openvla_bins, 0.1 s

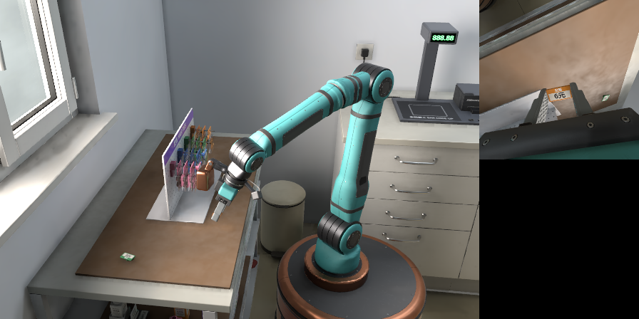R -67 169 1468, -40 81 42, -26 34 -90, 39. Camera 1768, -1 -88 -48

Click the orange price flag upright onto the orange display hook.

128 120 140 141 103 124 67
